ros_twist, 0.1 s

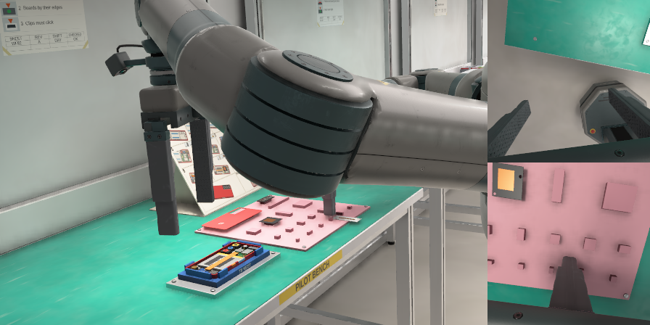R 449 -406 18, 0 0 -100, -34 -94 0, 0. L 529 320 246, 0 0 -100, 0 -100 0, 128. Camera 233 1052 476, 27 -94 -22, -96 -26 -7

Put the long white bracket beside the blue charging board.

right_twist: {linear: {x: -0.095, y: 0.037, z: 0.028}, angular: {x: 0.00, y: 0.00, z: 0.00}}
right_gripper: {position: 0.001}
left_twist: {linear: {x: 0.000, y: 0.000, z: 0.000}, angular: {x: 0.00, y: 0.00, z: 0.00}}
left_gripper: {position: 0.128}
